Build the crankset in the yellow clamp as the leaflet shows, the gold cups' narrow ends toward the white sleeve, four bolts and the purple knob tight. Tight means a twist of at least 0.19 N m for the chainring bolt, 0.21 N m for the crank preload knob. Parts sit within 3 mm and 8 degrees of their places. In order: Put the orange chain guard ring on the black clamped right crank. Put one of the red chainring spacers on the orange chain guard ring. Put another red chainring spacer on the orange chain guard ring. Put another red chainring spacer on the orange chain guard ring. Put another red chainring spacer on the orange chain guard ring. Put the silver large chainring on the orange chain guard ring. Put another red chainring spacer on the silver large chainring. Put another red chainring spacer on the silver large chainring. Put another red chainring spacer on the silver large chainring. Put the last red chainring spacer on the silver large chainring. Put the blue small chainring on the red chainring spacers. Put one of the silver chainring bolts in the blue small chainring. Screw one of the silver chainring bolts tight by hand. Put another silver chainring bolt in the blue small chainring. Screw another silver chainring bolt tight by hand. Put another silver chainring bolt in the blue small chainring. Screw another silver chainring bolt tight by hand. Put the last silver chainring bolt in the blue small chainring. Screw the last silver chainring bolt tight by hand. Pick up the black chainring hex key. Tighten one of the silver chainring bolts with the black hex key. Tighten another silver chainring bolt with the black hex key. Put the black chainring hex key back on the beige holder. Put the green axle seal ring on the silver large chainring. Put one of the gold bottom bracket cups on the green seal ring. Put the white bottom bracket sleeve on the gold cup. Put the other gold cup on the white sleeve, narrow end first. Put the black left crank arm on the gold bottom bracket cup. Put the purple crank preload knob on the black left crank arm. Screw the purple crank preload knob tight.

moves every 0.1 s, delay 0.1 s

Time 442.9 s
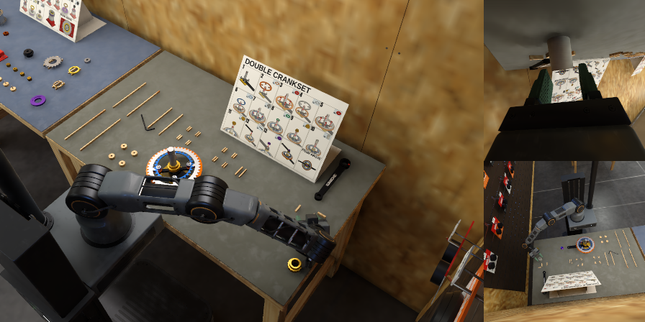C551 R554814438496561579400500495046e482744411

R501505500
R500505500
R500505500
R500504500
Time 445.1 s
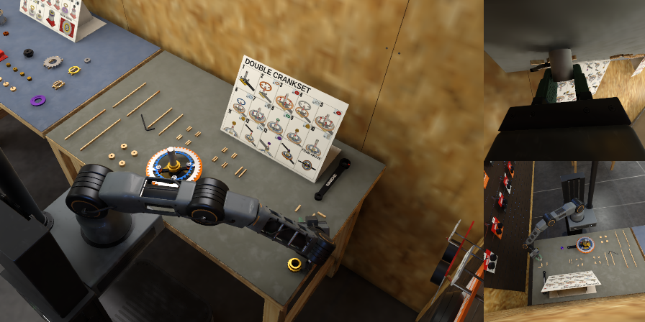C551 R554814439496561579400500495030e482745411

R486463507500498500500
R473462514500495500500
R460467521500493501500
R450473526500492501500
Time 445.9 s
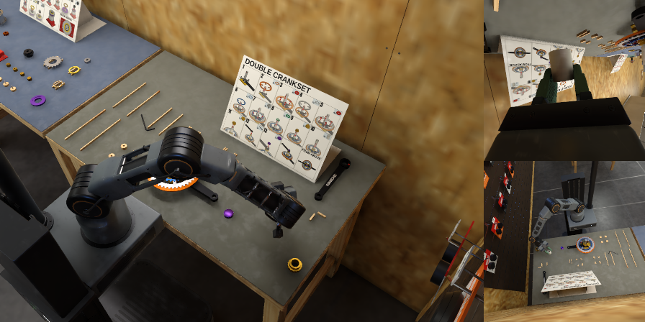C551 R521791455483562577402500478030e466703421

R443488529501491501500
R443488529501491501500
R444488529500490500500
R444487529500490500500
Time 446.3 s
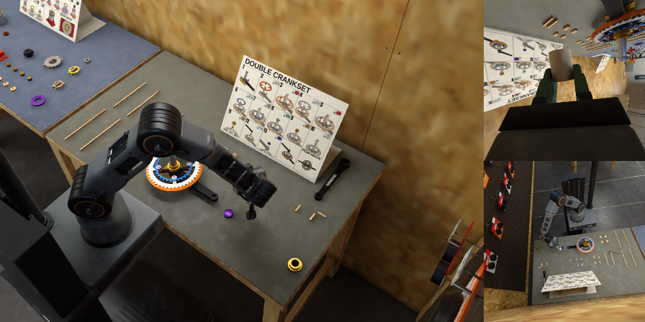C551 R497785467473562574406500466030e454691427

R444487529500491501500
R444487529500491501500
R444488528500490500500
R444487528501490500500
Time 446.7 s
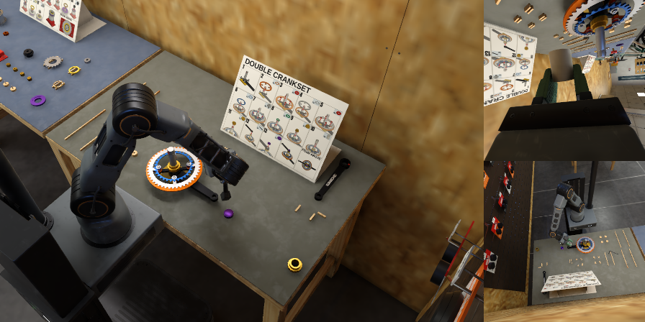C551 R477780478465562570411500455030e443684431

R444487528501491501500
R446488527500491501500
R450490525500492501500
R460494521500493500500
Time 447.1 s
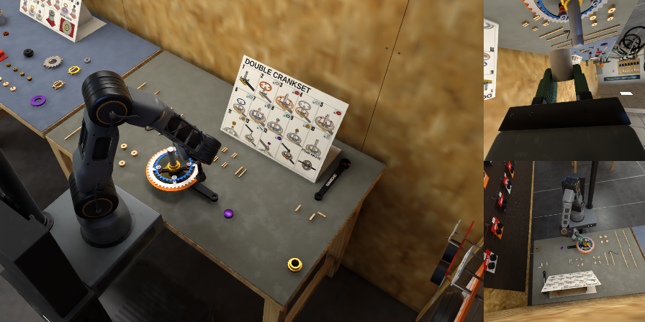C551 R454775489456562565417500444030e429678434

R470500515501495500500
R483507509501497501500
R493510504
R498508501
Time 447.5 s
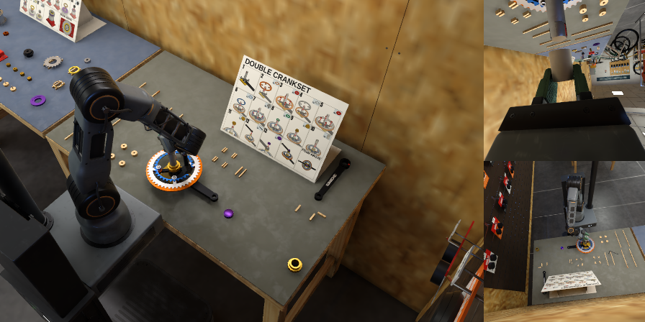C551 R443777494452561563421500439030e425677436

hold
hold
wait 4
R501501500
R501503501
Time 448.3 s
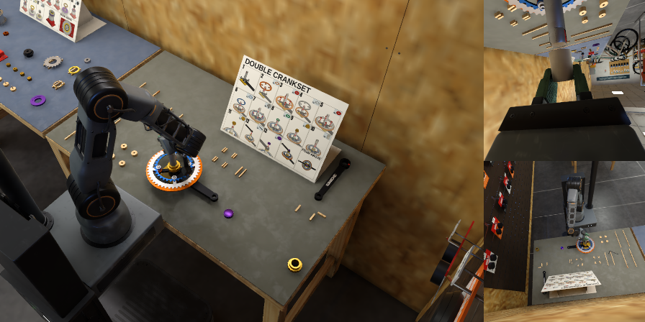C551 R443778494452561563421500439030e425677437

R500504501
R500505500
R500505499
R500505500
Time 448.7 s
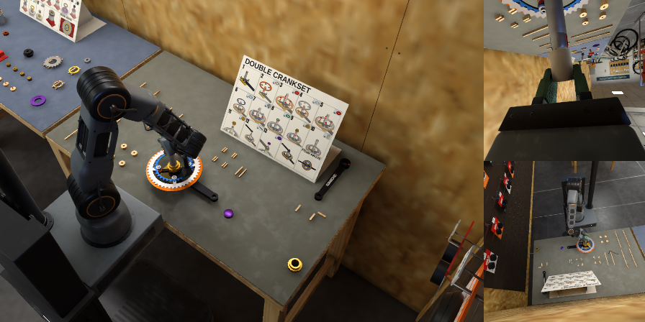C551 R443780494452561563421500439030e427678438

R500505500
R500505500
hold
hold
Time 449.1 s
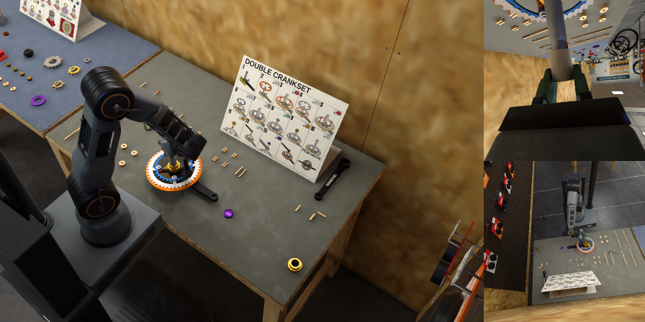C551 R443782494452561563421500439030e428679439

hold
R501506500500500499504
R501512500
R501517501500500500500
R501520501
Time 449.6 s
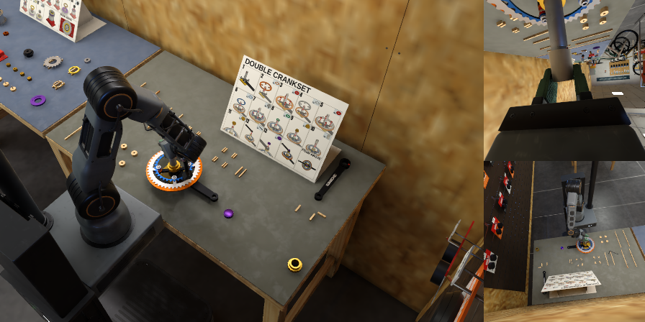C551 R443785494452561563421500439030e432681441

R501522501
R501522501
R502520501
R502518501
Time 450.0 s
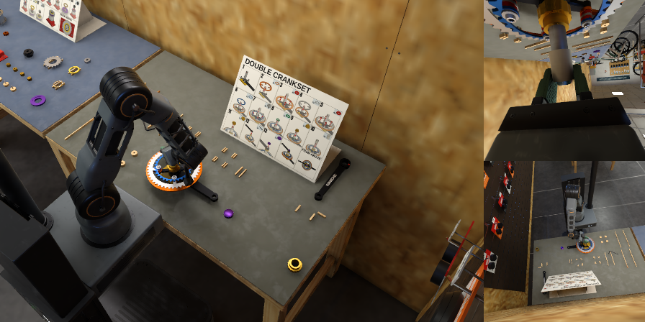C551 R443793494452561563421500439030e438684445

R502514501
R501509501
R501504501
hold
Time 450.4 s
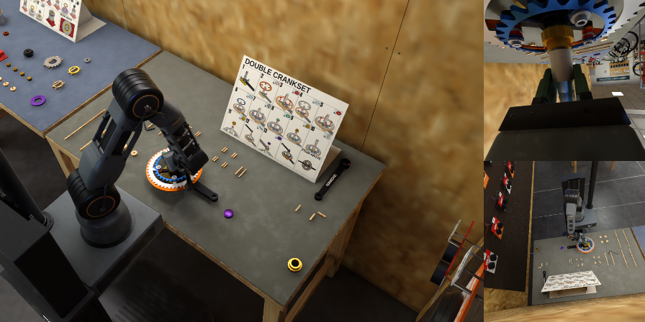C551 R443799494452561562421500439030e443688448

hold
R500500500
hold
hold
hold
R500500500500500500511
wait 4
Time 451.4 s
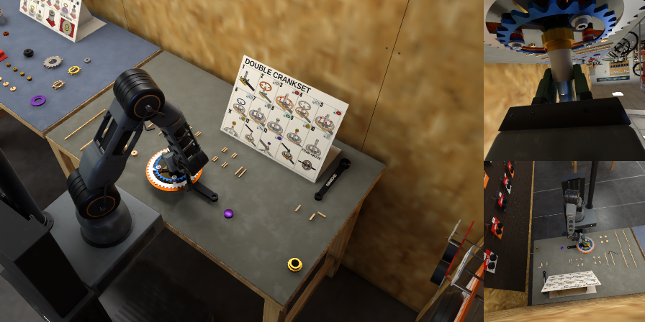C551 R443799494452561563421500439030e443688448

hold
hold
hold
R506494494500500500515
R513487486
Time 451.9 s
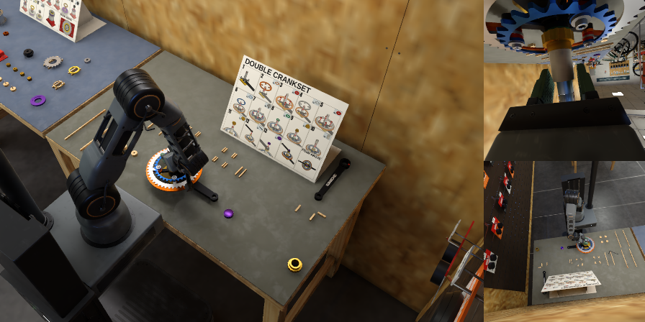C551 R443799494452561563421500439041e443688448

R524482474500502500500
R533482465500504500500
R541489460501507501500
R546497458501509501500
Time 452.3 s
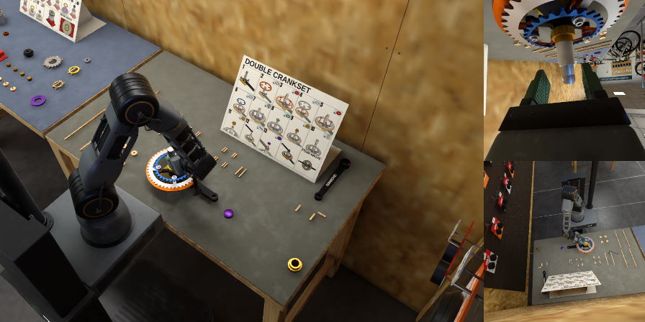C551 R452793485454561564419500441056e442685439

R549504458501510501500
R550507459501511501500
R550510460501512501500
R550511461501512500500
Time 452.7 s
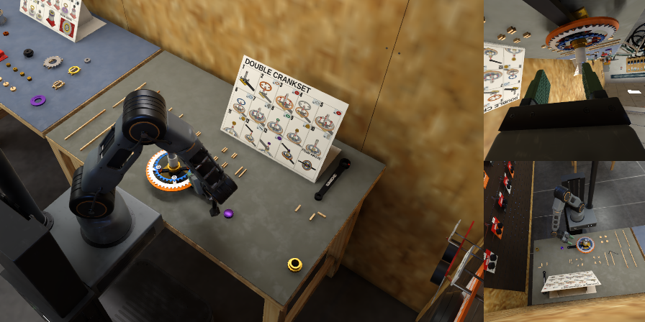C551 R475793465464559572410500455056e453690425

R550512460501512500500
R550511460501513500500
R550511460501513500500
R550511460501513500500
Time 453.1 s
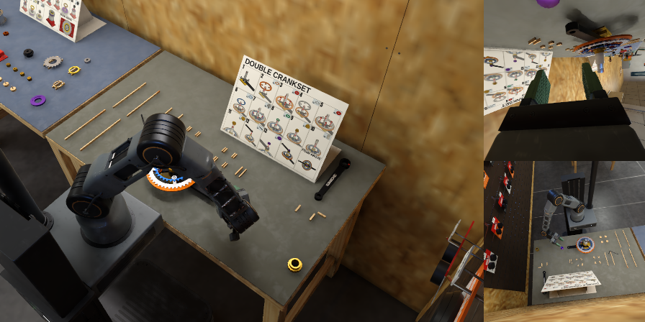C551 R496798448477557579404500472056e462699415

R551512460501512500500
R551512460502512500500
R551512460502513500500
R550512460501513500500
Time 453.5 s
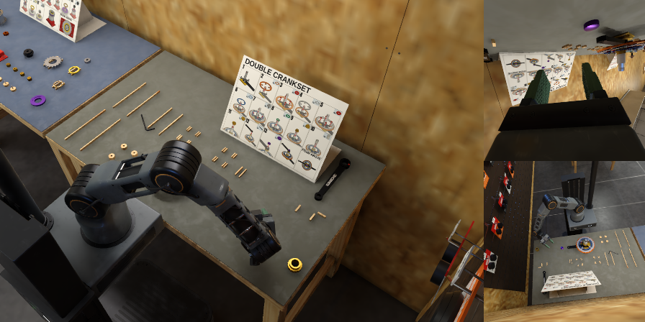C551 R514802434489556582401500487056e467708407

R550511460501513500500
R548511462501512500500
R541513468501511499500
R532515475501509499500
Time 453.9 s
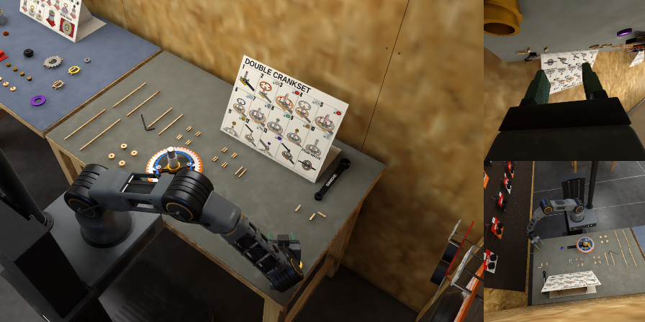C551 R537807415505554584400500506056e474727396

R520516485
R509515494
R503510500500501500500
hold
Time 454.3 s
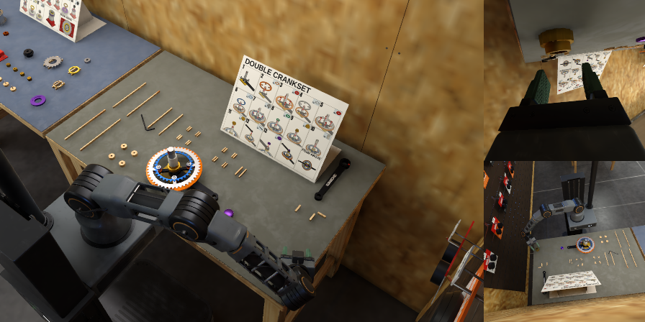C551 R544813410510553584401500512056e475735394

hold
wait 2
R500501499
R499503498
R499504496
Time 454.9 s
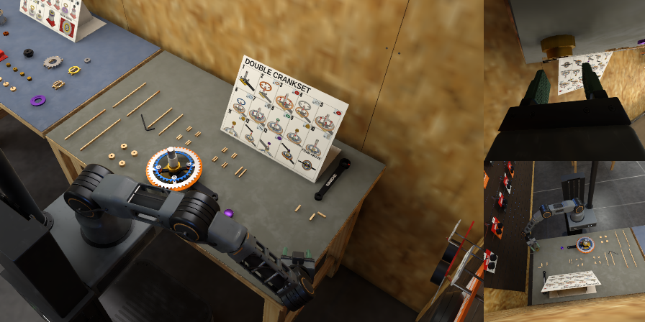C551 R544814410511553584401500513056e476736394

R499504496
R500504496
R500505498501501500500
R500506499
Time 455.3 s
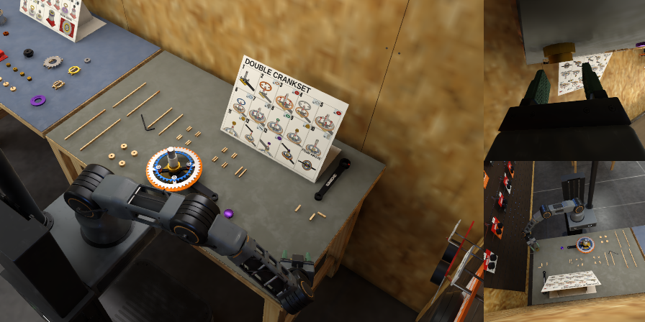C551 R544815408511553584401500512056e476738393

R500506500500500500500
R500506500
R500506500
R500506500
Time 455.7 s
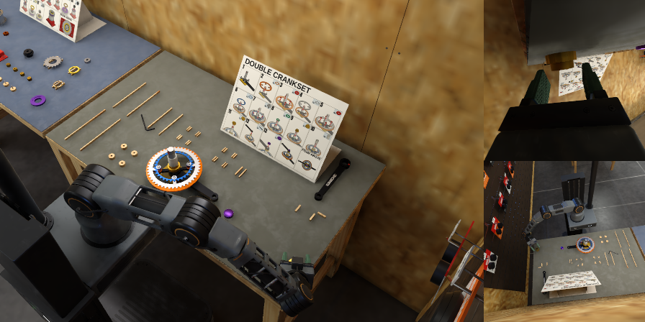C551 R544818408511553584401500513056e476740393

R500506500
R500505500
R500505500
R500506500
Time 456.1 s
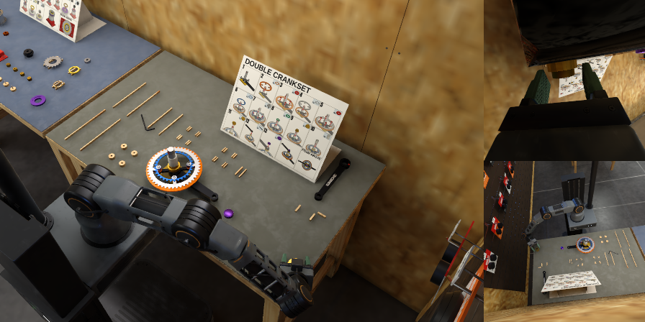C551 R544820408511553584401500513056e476742393

R500506500
R500505500
R500500500
hold
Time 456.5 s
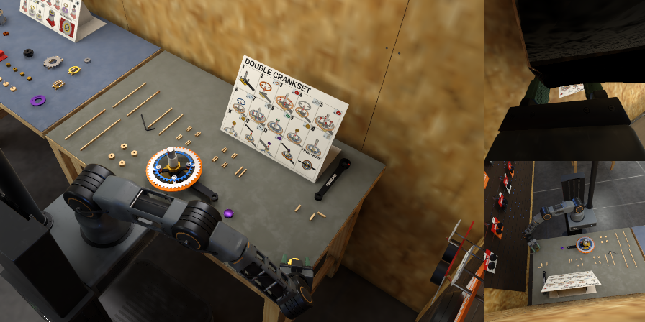C551 R544822408511552584401500513056e476743393

hold
hold
hold
hold
R500500500500500500460
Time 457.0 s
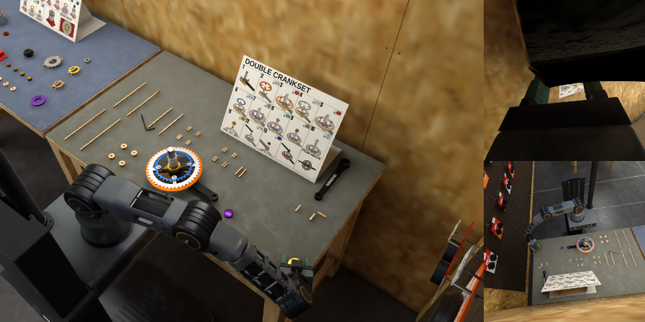C551 R544822408511553584401500513056e476743393

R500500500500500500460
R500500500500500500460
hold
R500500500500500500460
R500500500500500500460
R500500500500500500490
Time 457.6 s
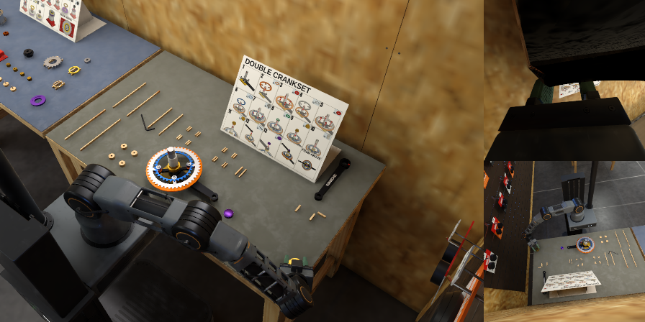C551 R544822408511553584401500513042e476743393

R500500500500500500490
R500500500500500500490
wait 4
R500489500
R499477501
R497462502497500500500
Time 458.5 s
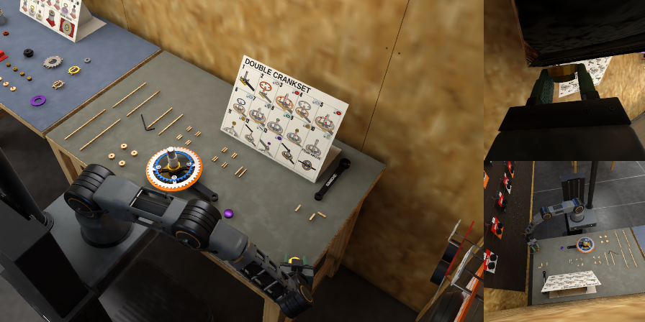C551 R544819408511553584401500513042e476742393

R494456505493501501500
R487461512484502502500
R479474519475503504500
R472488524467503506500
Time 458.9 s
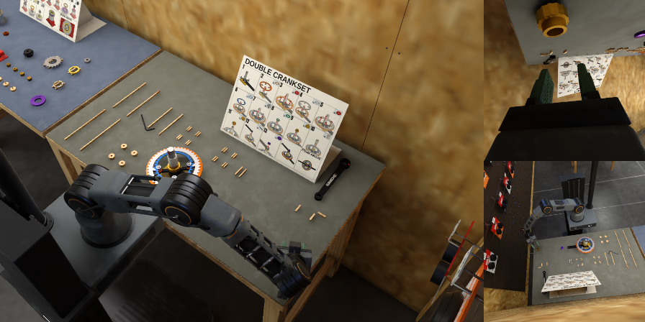C551 R539802412512570570401500516036e470714400

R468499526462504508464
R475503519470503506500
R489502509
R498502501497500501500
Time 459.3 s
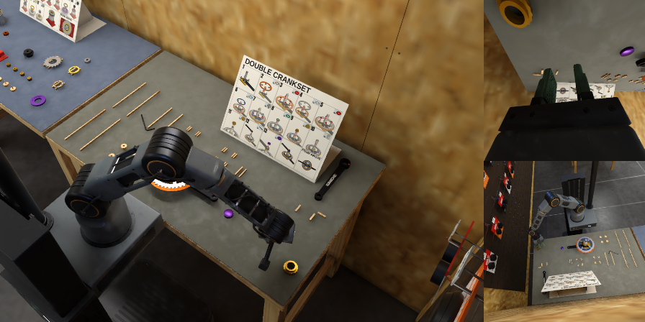C551 R529802420508592538402500520023e462699413

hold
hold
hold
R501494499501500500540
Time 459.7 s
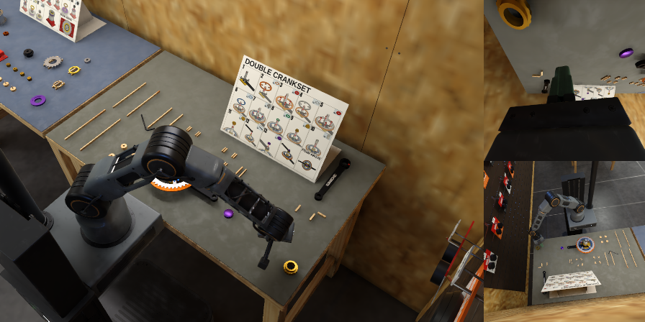C551 R529802420508592538402500520000e462699413

R502490497504501499540
R507494491510502497540
R512504485518503496540
R518514479526504494540
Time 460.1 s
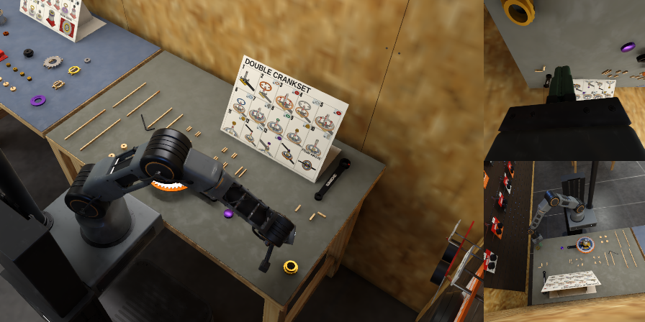C551 R532800417512586550403500522008e463702408

R521520476530505492540
R520522476529505492539
R517522480524504493500
R510521488515502495500
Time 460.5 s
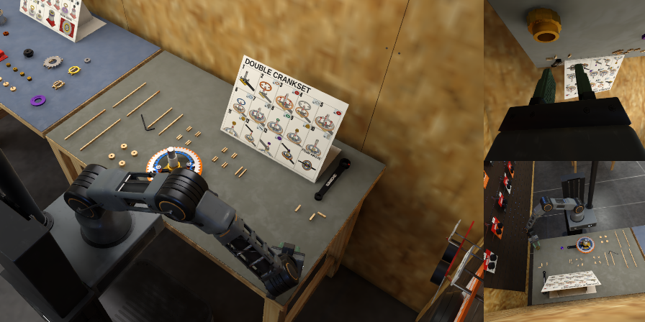C551 R540809407523558578404499529044e471722394

R504517495
R501510499502501499500
hold
hold
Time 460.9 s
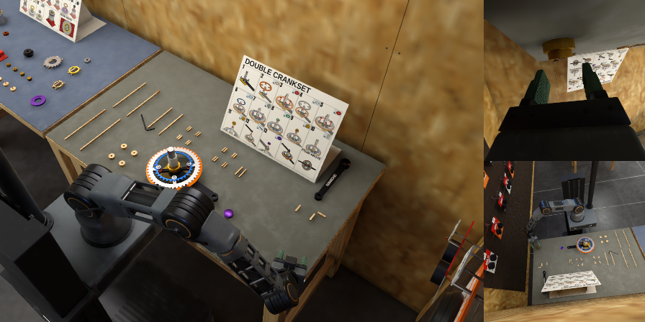C551 R541814406525553581405500530056e472728392

hold
hold
R500501500
R500503500499500500500
R500505499
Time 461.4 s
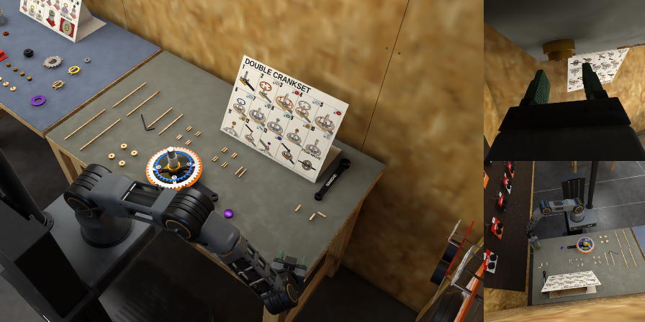C551 R541815406526553581405500530056e473729392

R500506500
R500506500
R501506500
R500506500
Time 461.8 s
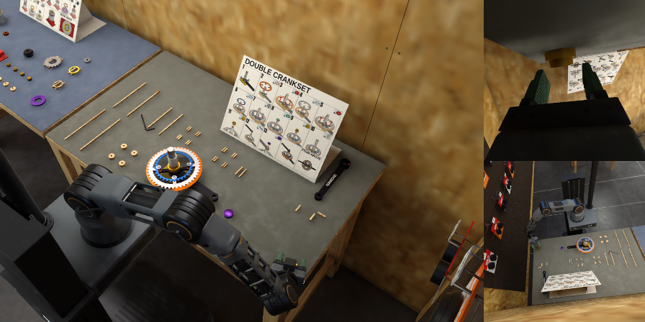C551 R541817406525553581405500530056e473730392

R500506500
R500506500
R500506500
R500506500
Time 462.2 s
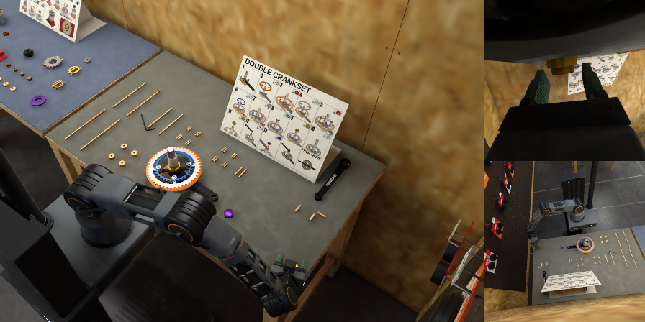C551 R541819406525553581405500530056e473732391

R500506500
R500506500
R500505500
R500504500
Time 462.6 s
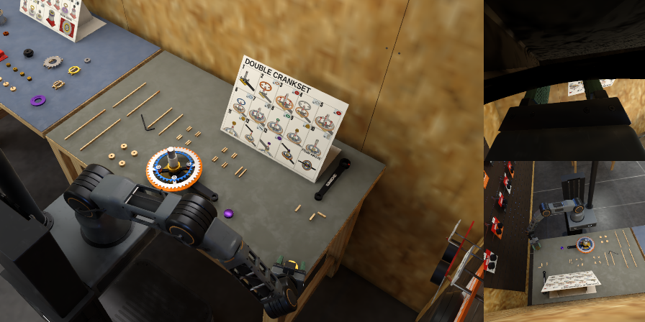C551 R541822406525553581405500530056e474734391

R500500500
hold
hold
hold
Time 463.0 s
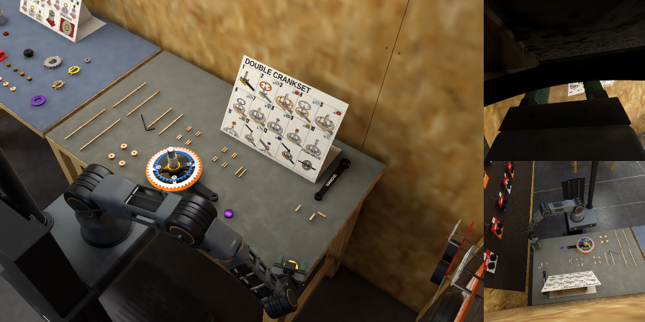C551 R541822406525553581405500530056e474734391

hold
hold
R500500500500500500479
hold
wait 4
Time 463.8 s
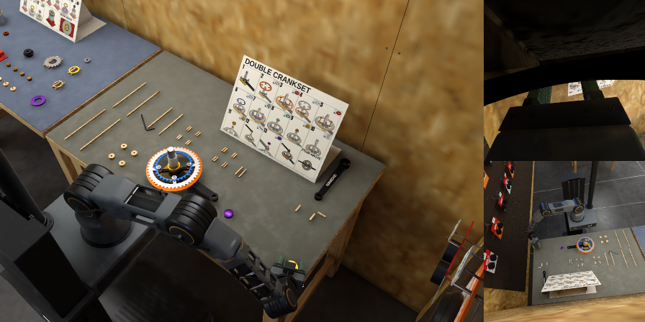C551 R541822406525553581405500530045e474734391

hold
hold
R500500500500500500495
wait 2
R500489500
R499477500499500500500
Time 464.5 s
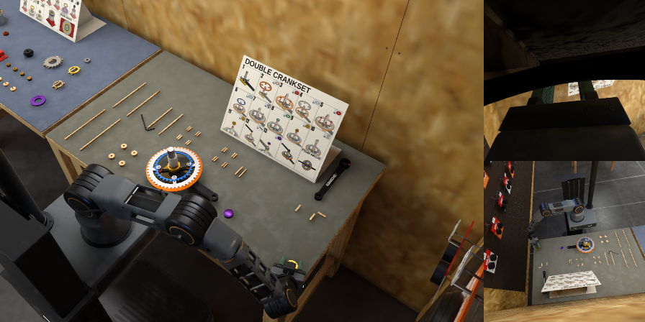C551 R541821406525553581405500530040e474734391

R497463502497500501500
R494456506494500503500
R488461513485499505500
R481473520476499508500
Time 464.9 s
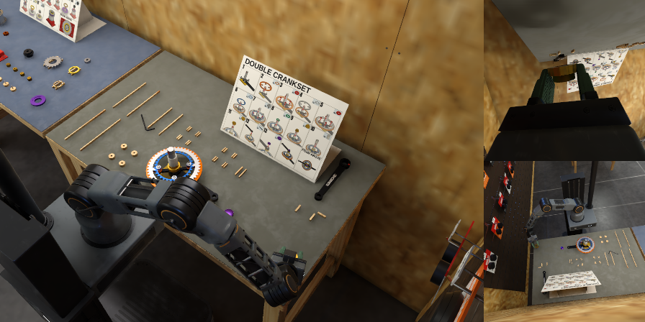C551 R538804408523563574405500530040e469715396

R474488526468500510500
R470499528463500512500
R468507528461500513500
R468511528461500513500
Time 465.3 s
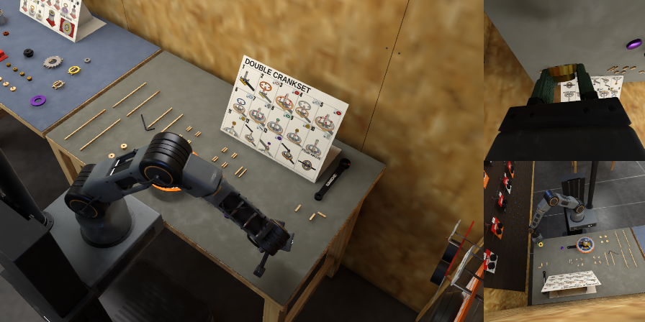C551 R528802417512590541405500530040e462700409

R469513528461500513500
R470513528461500512500
R470515527461500512500
R472518525463500511500
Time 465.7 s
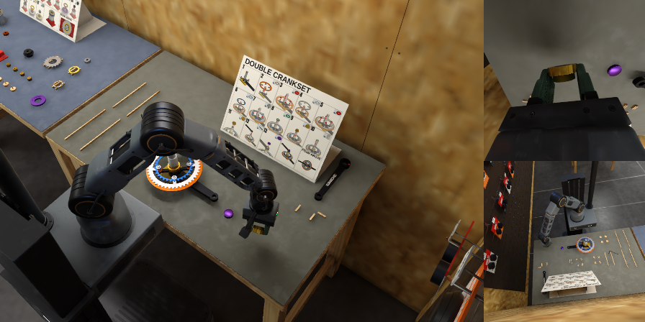C551 R515807429495599487405499530040e458695427

R478522520469500508500
R484526515478500506500
R491524508489500504500
R497520503
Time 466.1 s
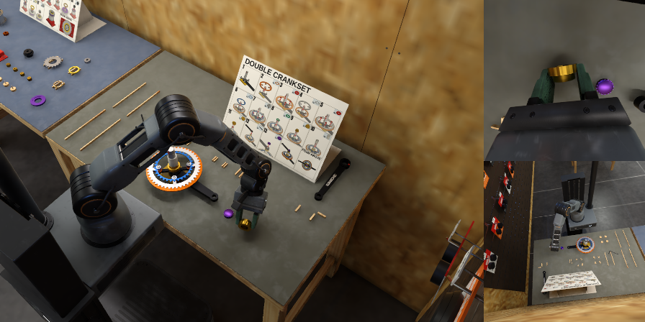C551 R505818437484585449405500530040e465707445

R500511500
R500504500
hold
hold
hold
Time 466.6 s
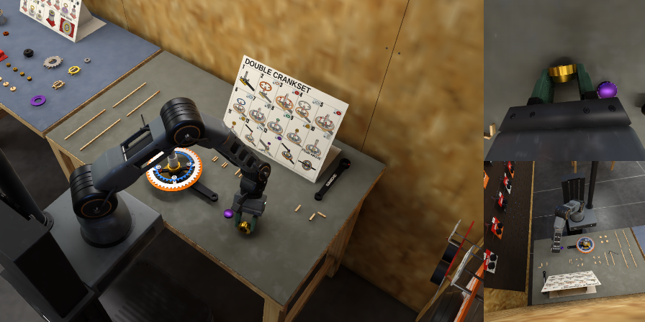C551 R505821437484585450405500530040e466709446

R500502500
R500504500
R501505500
R501504500
R500504500
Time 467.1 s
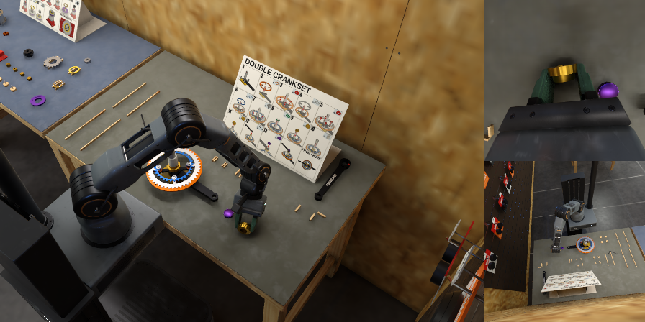C551 R505822437484585450405499530040e467710446

R499504500
R500500500
hold
hold
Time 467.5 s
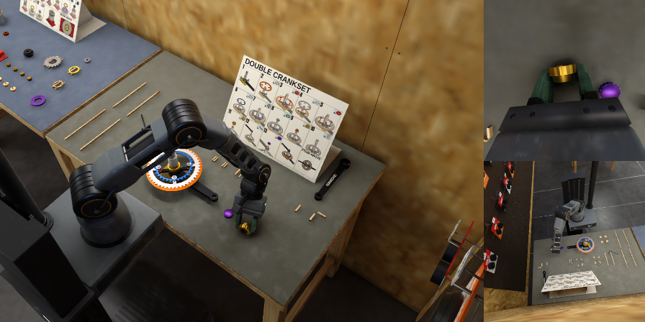C551 R506822437484585449405500530040e467710446

hold
hold
hold
R499500500500500500514
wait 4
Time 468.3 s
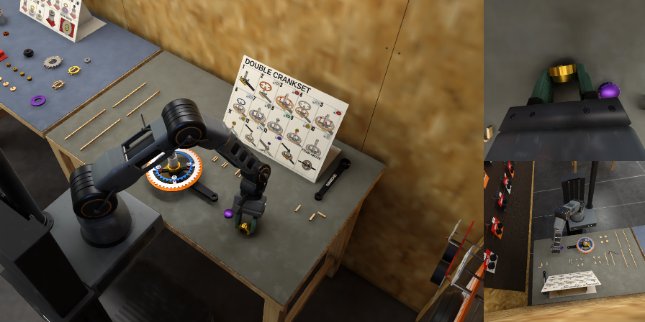C551 R505822437484585450405500530045e467710446

hold
hold
hold
R500490500
R500478500
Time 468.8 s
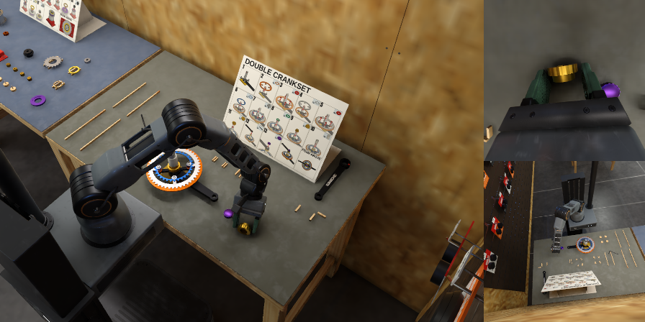C551 R505822437484585450405499530054e466709446

R500462500500499499500
R499451499500498500500
R498444499502492500500
R497444499505485499500
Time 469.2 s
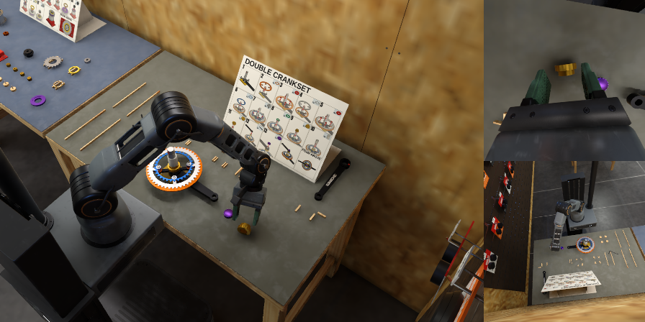C551 R505808437485585449404500528054e460700444

R495451499509476499500
R493462498511468500500
R491476498513463502500
R490486499513460504500
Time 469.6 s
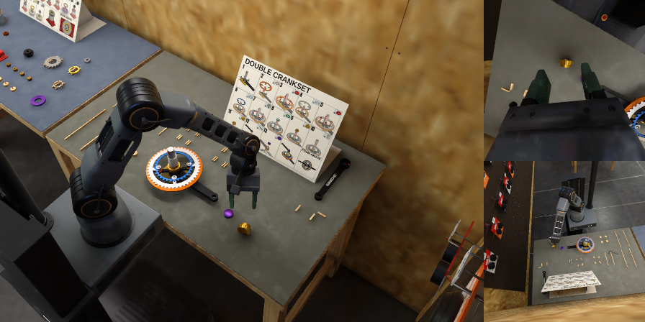C551 R504788437502591458400500495054e443685437

R490493499513459506500
R490496499512459507500
R491498499509459507500
R492498499506458506500
